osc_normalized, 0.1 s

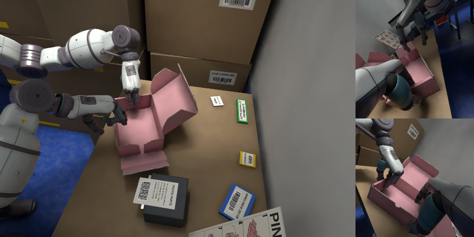R 707 -43 849, 21 4 -98, 96 19 22, 38, tips 22 17 153, 22 98 155, 8 54 93. L 774 121 784, 0 -7 -100, -14 99 -7, 2, tips 23 -37 154, 26 -62 154, 9 -56 79. Base. Camera 808 -544 1415, 16 66 -74, 98 -18 5

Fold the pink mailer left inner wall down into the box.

[-0.003, 0.006, 0.003, 0.000, 0.000, 0.000, 0.35, 0.000, 0.000, 0.000, 0.000, 0.000, 0.000, 0.000, 0.000, 0.000, 0.000, 0.000, 0.000, 0.000, 0.000, 0.000, 1.00, -0.004, 0.010, 0.000, -0.008, -0.024, 0.017, 0.000, 0.000, 0.000, 0.000, 0.000, 0.000]
